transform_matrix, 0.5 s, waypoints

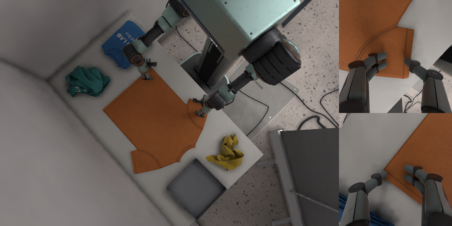R 304 -141 24, -16 26 -95, 68 73 8, 37, tips 0 -28 145, 12 27 147, -12 27 147. L 204 183 25, 18 -12 -98, -80 -60 -7, 38, tips 0 28 145, 12 -27 146, -12 -27 146. Base. Camera 443 212 1322, -7 -8 -99, -79 61 0
right matrix: -0.717 0.679 -0.161 0.304 0.633 0.730 0.258 -0.141 0.293 0.083 -0.953 0.024; gripper: 0.037; thumb: 0.000 -0.028 0.145; index: 0.012 0.027 0.147; middle: -0.012 0.027 0.147
left matrix: 0.578 -0.797 0.175 0.204 -0.790 -0.600 -0.122 0.183 0.202 -0.068 -0.977 0.025; gripper: 0.038; thumb: 0.000 0.028 0.145; index: 0.012 -0.027 0.146; middle: -0.012 -0.027 0.146
base: 0.000 0.000 0.000

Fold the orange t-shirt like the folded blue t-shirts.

right matrix: -0.717 0.678 -0.160 0.304 0.633 0.730 0.258 -0.141 0.292 0.083 -0.953 0.020; gripper: 0.038; thumb: 0.000 -0.028 0.146
left matrix: 0.578 -0.796 0.178 0.205 -0.790 -0.601 -0.119 0.182 0.201 -0.072 -0.977 0.021
